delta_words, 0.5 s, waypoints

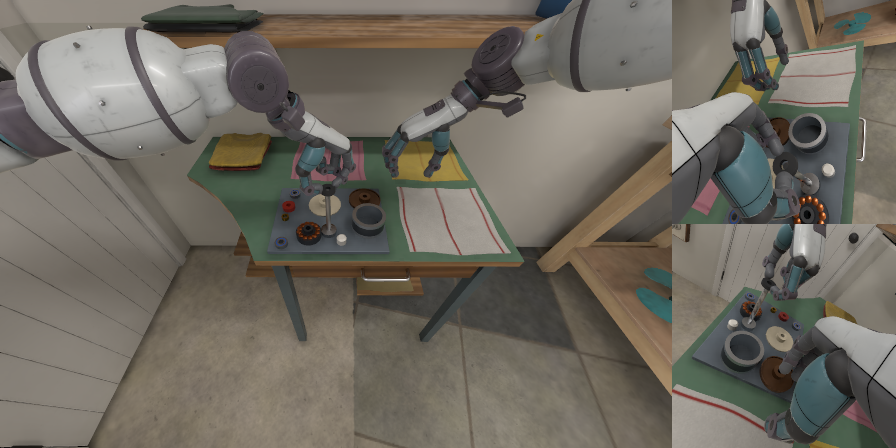R 187 354 499, 0 100 0, -100 0 10, 60, tips 21 18 153, 30 98 155, 6 98 154. L -21 345 412, -5 99 -15, -78 -13 -61, 13, tips 24 -34 133, 26 -80 135, 8 -55 81. Base. Head 0 48. Camera 1236, 0 74 67, 100 0 0

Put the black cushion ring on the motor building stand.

R open 1t500500500i500501500m500500500 L down 15 tipaway 1 close 3t500498499i500504499m500500500 B500500500 E499500
